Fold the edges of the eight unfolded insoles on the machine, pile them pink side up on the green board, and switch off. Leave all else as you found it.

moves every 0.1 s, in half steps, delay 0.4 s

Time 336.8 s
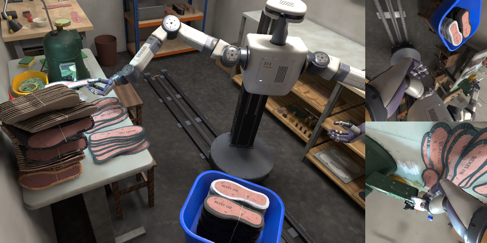C541 R400700546401484497484598490000t516537625i521551626m504553625r487547622l472549610e498641601 L685699482410496543510401511040t515480624i521426626m505426626r487425622l472424609e765680541

R520498496500506500500
R522502491500508500500
R520502492500510500500
R519500488500514500500
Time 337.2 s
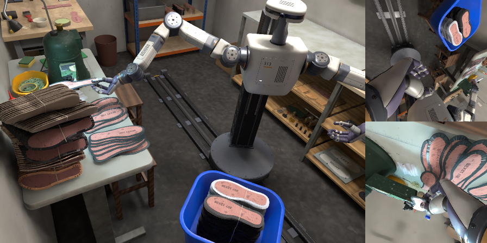C541 R405700547401484494485598489000t516537625i521551626m504553625r487547622l472549610e499640603 L685699482410496543510401511040t515480624i521426626m505426626r487425622l472424609e765680541

R518500485500516500500
R519500481500516500500
R518502479500516500500
R517500481499516502500
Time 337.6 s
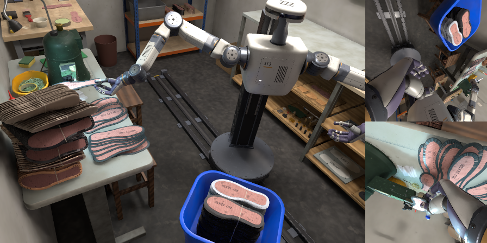C541 R408700547401484499484598490000t516537625i521551626m504553625r487547622l472549610e499640603 L685699482410496543510401511040t515480624i521426626m505426626r487425622l472424609e765680541

R517502483500516500500
R515500482500516500500
R515502480500516500500
R515500482499516502500
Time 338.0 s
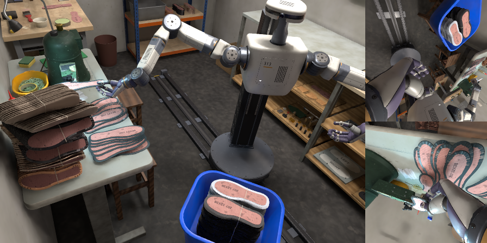C541 R412700544402484510483598492000t516537625i521551626m504553625r487547622l472549610e497642599 L685699482410496543510401511040t515480624i521426626m505426626r487425622l472424609e765680541

R515504480500516500500
R512500483500516500500
R515504482500514500500
R514500490500510500500
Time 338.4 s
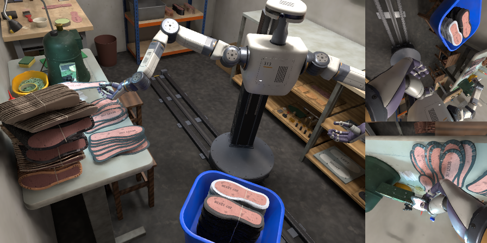C541 R415700541403484520482598494000t516537625i521551626m504553625r487547622l472549610e495647595 L685699482410496543510401511040t515480624i521425626m505426626r487425622l472424609e765680541

R517502493500506500500
R516498501
R518502504
R516498510500498500500
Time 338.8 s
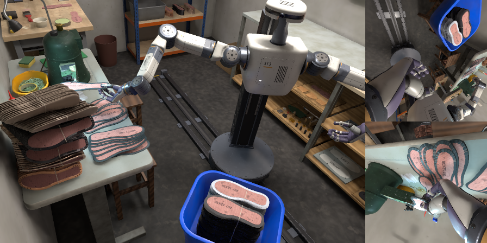C541 R418700537406484531482598495000t516537625i521551626m504553625r487547622l472549610e492653590 L685699482410496543510401511040t515480624i521426626m505426626r487425622l472424609e765680541

R518500510500496500500
R515498512
R516502508
R513500505
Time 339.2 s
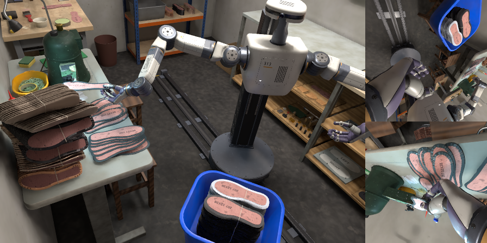C541 R421700538407484533482598496000t516537625i521551626m504554625r487547622l472549610e492652590 L685699482410496543510401511040t515480624i521425626m505426626r487425622l472424609e765680541

R515500505
R514500507500498500500
R514500507
R513500506500500500500
